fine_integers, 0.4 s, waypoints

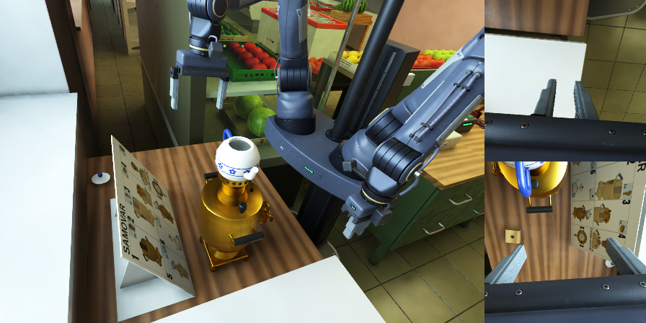R 519 -99 427, 12 10 -99, 98 -17 10, 110. L 307 315 244, -1 0 -100, -98 21 1, 24. Base. Camera 834 453 752, -53 -59 -61, -80 58 14
51940,-9896,42692,23840,20277,2482,11000,30715,31548,24373,19709,-24401,-130,2382,0,0,0

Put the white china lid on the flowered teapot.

56747,-23681,39430,26726,15576,4934,11000,30742,31523,24376,19713,-24406,-142,2382,0,-5,1
